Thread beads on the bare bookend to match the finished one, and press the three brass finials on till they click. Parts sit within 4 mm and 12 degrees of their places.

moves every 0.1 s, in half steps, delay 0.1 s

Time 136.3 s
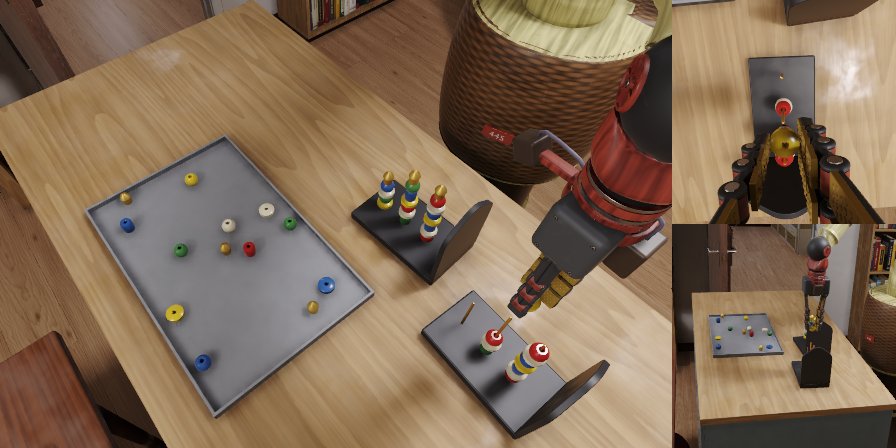C556 R554617306500600500580500560025e582489388

R500550503
R500536503
R502530504
R501536506
R500550503
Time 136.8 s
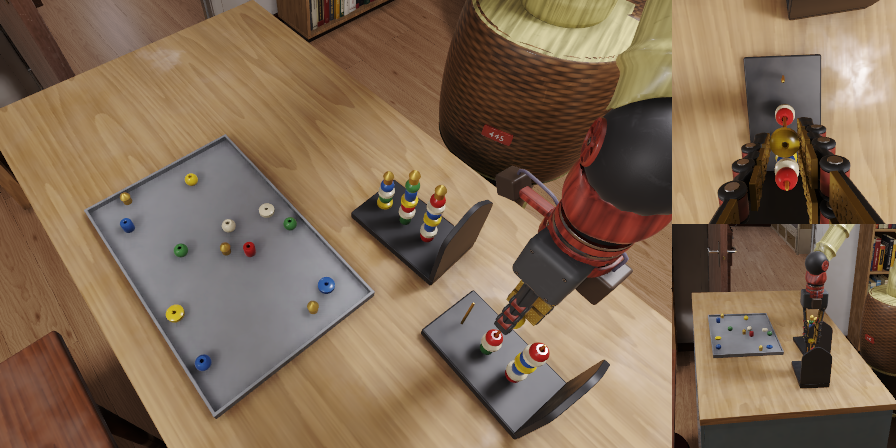C556 R554629305500600500580500560025e581494384

R500562503500500500518
R500556503
R500536503
R500514503
R501502506
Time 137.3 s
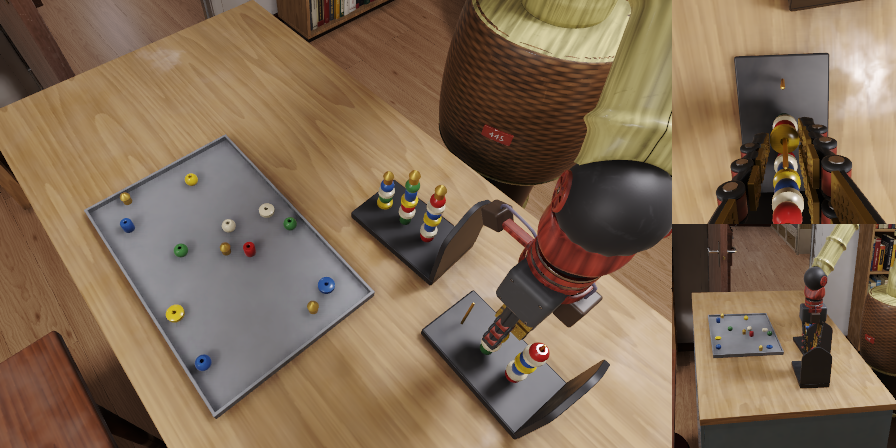C556 R554642305500600501580500560029e579501378

hold
hold
hold
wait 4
R497496503
R496496505
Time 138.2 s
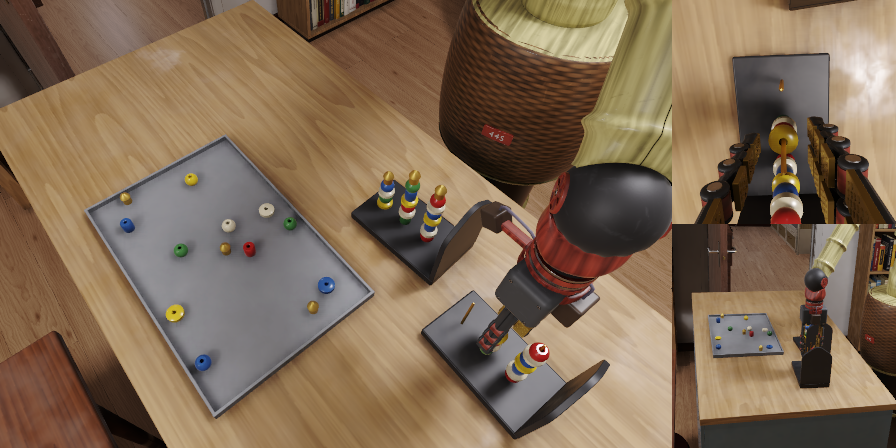C556 R554643306500600500580500560043e579501378

hold
hold
hold
R500484503
R500468503
R499440502
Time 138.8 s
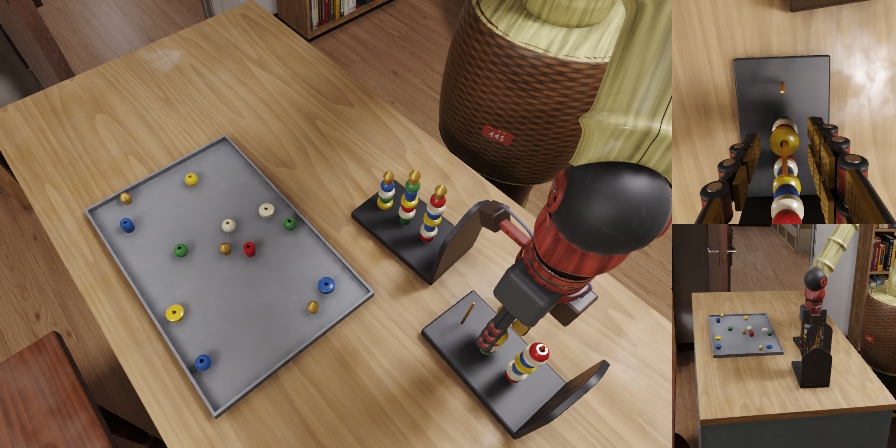C556 R554642306500600500580500560043e579501378

R499420504
R496406505
R488404508500502500500
R464420515500506500500
R441444524501512498492
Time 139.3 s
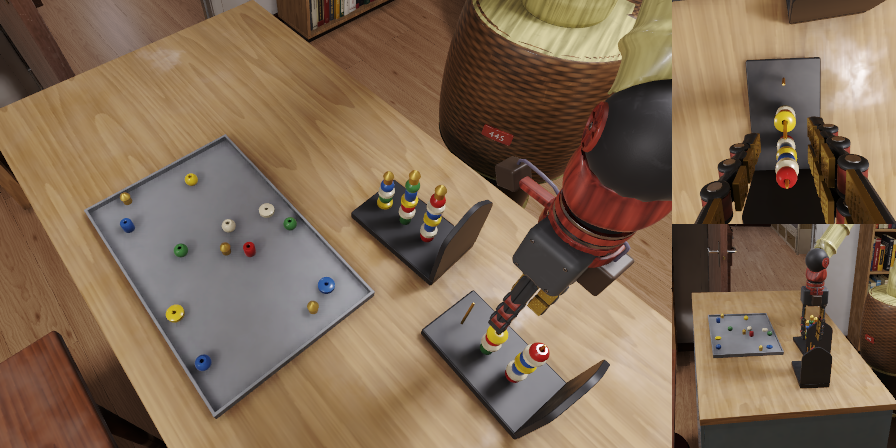C556 R553623306499600499580501559043e581491386

R415472533501516498500
R400492539498520499500
R393508544498522499500
R392514545497524500500
R393518544497524500500
